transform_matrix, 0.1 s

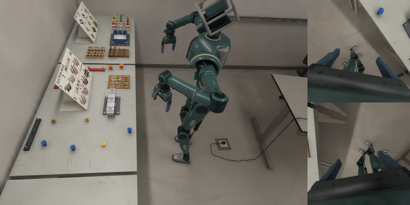R 324 -261 1062, -2 9 -100, -67 -74 -6, 110. L 262 402 1090, 1 1 -100, 77 -64 0, 110. Base. Camera 194 1243 1970, 9 -69 -72, -98 -21 7
right matrix: 0.743 -0.669 -0.019 0.324 -0.664 -0.742 0.093 -0.261 -0.076 -0.056 -0.995 1.062; gripper: 0.110
left matrix: 0.642 0.767 0.009 0.262 0.767 -0.642 0.005 0.402 0.010 0.004 -1.000 1.090; gripper: 0.110
base: 0.000 0.000 0.000

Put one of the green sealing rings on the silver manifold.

right matrix: 0.692 -0.722 -0.006 0.328 -0.721 -0.692 0.048 -0.249 -0.039 -0.029 -0.999 1.053
left matrix: 0.641 0.767 0.009 0.262 0.767 -0.642 0.005 0.402 0.010 0.004 -1.000 1.090
